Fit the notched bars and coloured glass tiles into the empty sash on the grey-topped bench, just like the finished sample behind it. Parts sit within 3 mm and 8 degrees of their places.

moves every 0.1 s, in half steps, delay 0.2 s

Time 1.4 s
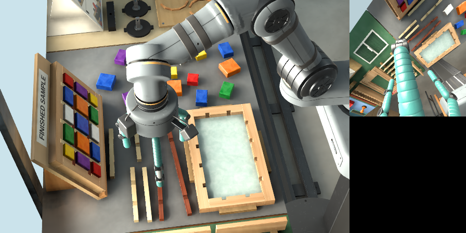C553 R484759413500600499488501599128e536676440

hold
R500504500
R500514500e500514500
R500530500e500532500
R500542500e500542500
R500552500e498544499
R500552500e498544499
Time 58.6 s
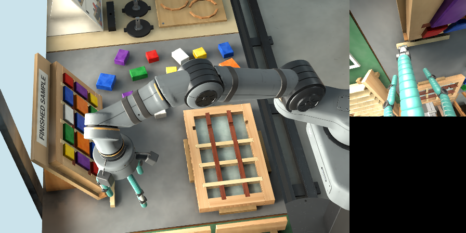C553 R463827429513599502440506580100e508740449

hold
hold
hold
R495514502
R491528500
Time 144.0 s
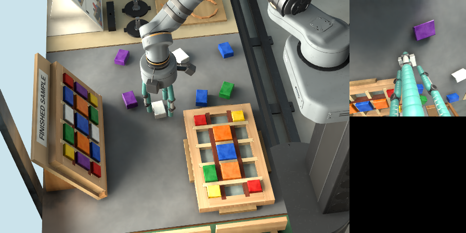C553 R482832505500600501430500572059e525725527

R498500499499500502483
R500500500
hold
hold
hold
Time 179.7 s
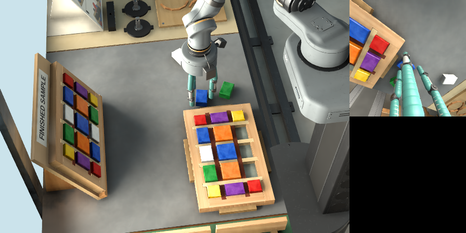C553 R510832515500600500400500508059e541712534

R500500500500500500483
hold
hold
hold
hold
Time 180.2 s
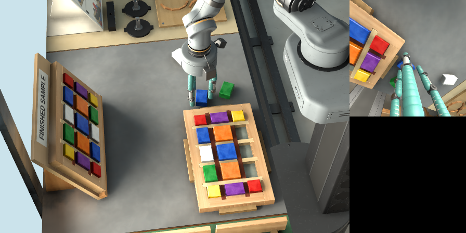C553 R510832515500600500400500508053e541712534

hold
R500498500500500500493
R500484500
R502466496
R510450478
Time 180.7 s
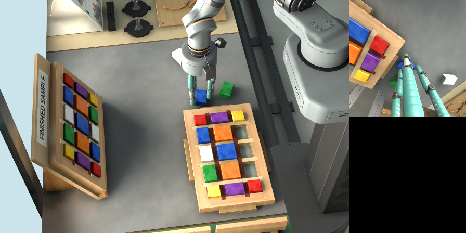C553 R510832515500600500400500508048e541712534

R521444455502498501500
R536456424503494504500
R547476401503492504500
R551490392503490504500
R550496389503490504500
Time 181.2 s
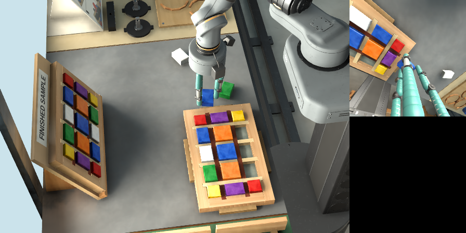C553 R516820503498600501400498505048e549707533

R550500389503488504500
R553500388503488504500
R553500388502488505500
R552500390502490505500
R549504397501492503500
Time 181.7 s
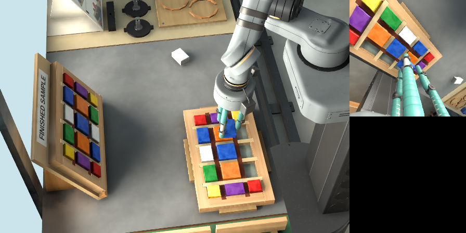C553 R531819473494600504400494495048e552708514

R544506408499492502500
R532510433499494502500e513526453
R520510458e509520471
R509510482
R502508492
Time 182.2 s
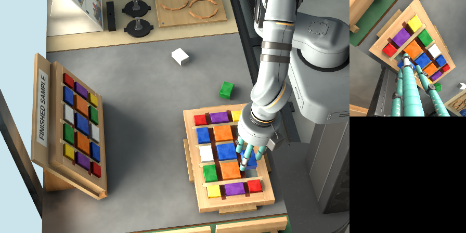C553 R542821450490599506401491488048e556713494

R501506498
hold
hold
hold
R500506500
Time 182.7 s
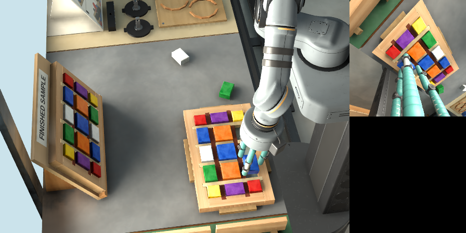C553 R543823448491599505401491488048e557715492

R501514498499500502500
R503516499
R502514501
R503510499
R504506497499500497500
R503506499496500494500
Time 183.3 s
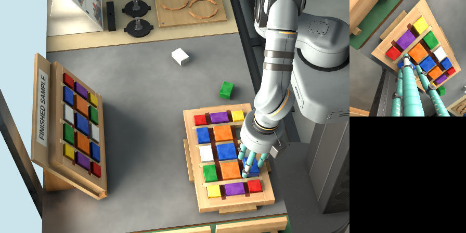C553 R543826448490599505401490488048e557716491

R499508502494500488500
R496510503493500486500
R496512505494500488500
R499512502496500494500
R500512500
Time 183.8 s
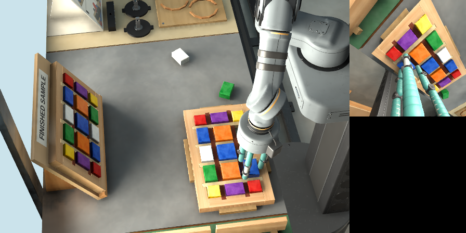C553 R543828448497600501401497488048e554717492

hold
R500502500
hold
hold
R500502500499500502510
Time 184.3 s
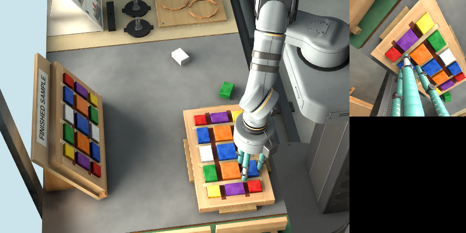C553 R543830448500600500401500488048e553718492

R500502500499500502505
hold
hold
R499492502
R497476505
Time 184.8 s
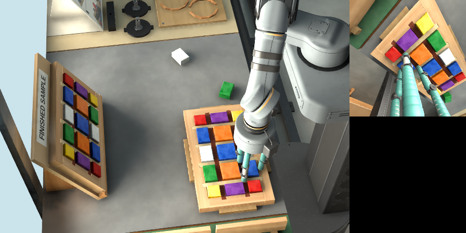C553 R543830448500600499401499488053e553718492

R489466528500498500500
R474468565500494500500
R459478596500490500500
R451488614501488498500
R448496619501486498500
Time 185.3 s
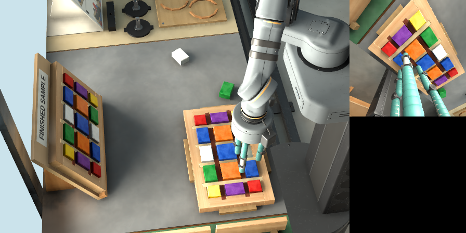C553 R540824455499600499401499486054e553713500

R449500622503484499500
R449500622502482501500
R449500622502480501500
R449500622503480499500
R447500621503480499500
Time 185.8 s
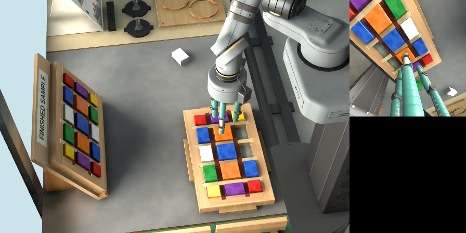C553 R526823486500600499404500472054e550707521

R447500621502480501500e493506567
R447500621502480501500
R449500622502480501500
R447500621502482501500
R445502620504484502500
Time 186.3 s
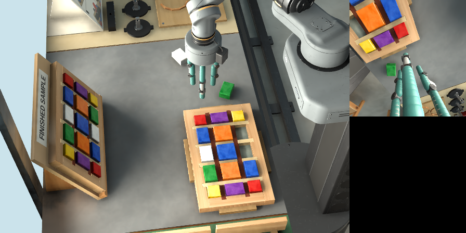C553 R512823519500600499411500455054e548707540

R449504617504484502500
R456508603502488501500
R465510579502492501500
R474514550
R486514524
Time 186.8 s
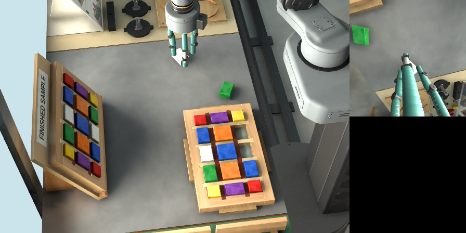C553 R498824550501600499418500442054e541710555

R494512508
hold
hold
hold
R499514497500500500506
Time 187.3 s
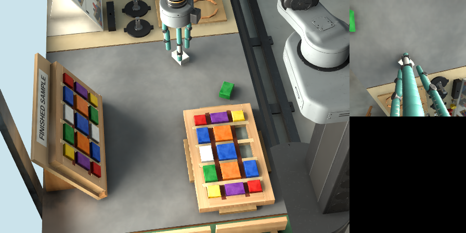C553 R495827557500600500419500441054e538713558

R497528496
R496530498
R498522499
hold
hold
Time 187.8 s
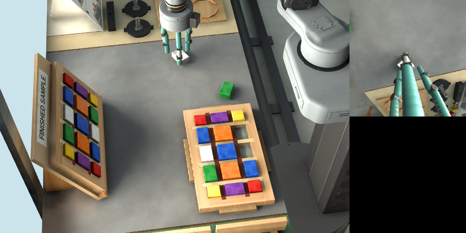C553 R494831557500600500419500441060e535715558

R500500500
hold
R500500500500500500483
hold
hold
hold
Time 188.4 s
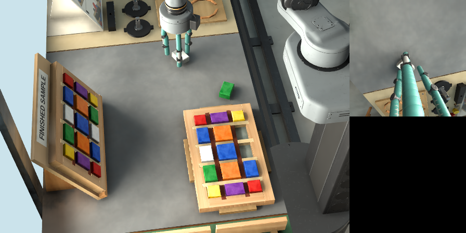C553 R494832557500600500419500441059e535716558

hold
hold
R500498500500500500493
R500484500
R502466496
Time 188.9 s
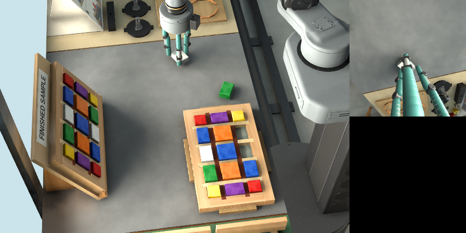C553 R494832557500600500419500441048e535715558

R511448476500504500500
R525442452502506501500
R540456419501510503500
R551476398499512502500
R555492389499516502500
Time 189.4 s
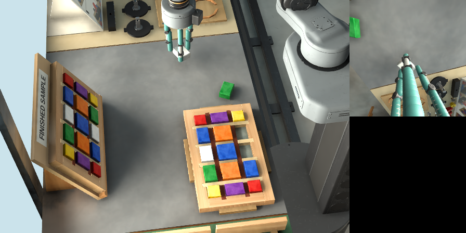C553 R497822552499600500418499443048e542709555

R554498386499518502500e531492453
R557500385499520502500
R557500388499520502500
R556500387498522504500
R552500385498522504500
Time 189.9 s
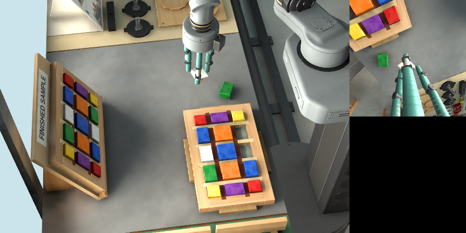C553 R511819523496600501410497456048e552705542

R555500384499520502500
R555500384501520503500
R555502384501520503500
R554502386498518504500
R553504392498514504500
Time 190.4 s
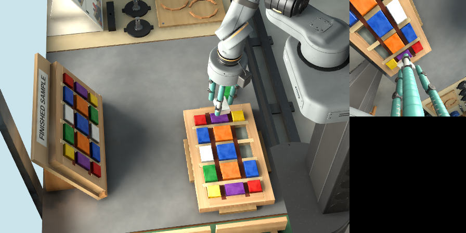C553 R527819493492600503404493474048e555704526

R547506405499512502500
R534508428500508500500e508520451
R521510455498504499500
R510510478
R503510493
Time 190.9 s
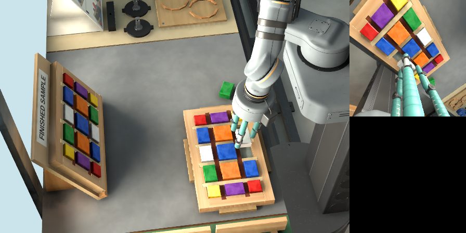C553 R540821467490599506401491487048e558709507

hold
R500502500
hold
hold
R500506500
R500514500499500502500
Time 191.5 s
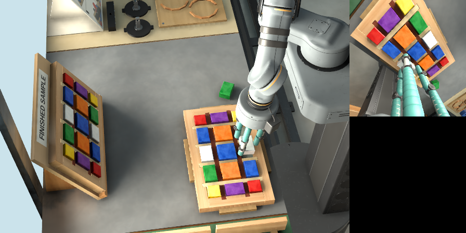C553 R541823464491599505401491488048e558711504

R500516500
R500512500
R503508499
R505506498
R503506499496500494500
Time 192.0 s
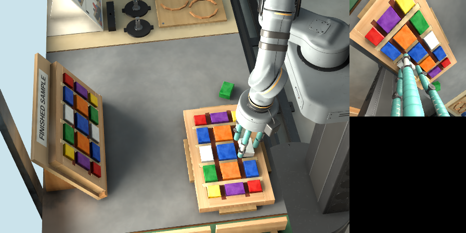C553 R541826464490599504401491488048e558712503

R499508502493500488500
R496512503493500486500
R497512505494500488500
R499512502
R500510500
